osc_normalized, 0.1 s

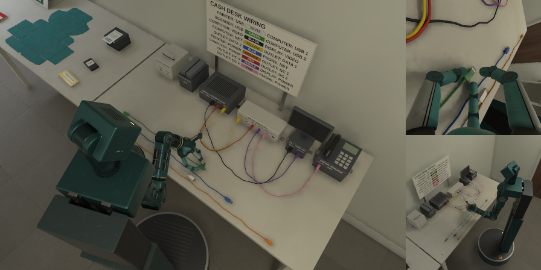R 371 -131 27, -28 -69 -67, -93 2 37, 29, tips 0 -23 152, 20 11 152, -20 11 152. Base. Camera -212 -349 1292, 50 17 -85, 28 -96 -3

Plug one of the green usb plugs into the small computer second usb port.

[-0.001, -0.002, -0.012, 0.000, 0.000, 0.000, 0.61, 0.000, 0.000, 0.000, 0.000, 0.000, 0.000, 0.000, 0.000, 0.000, 0.000, 0.000, 0.000]
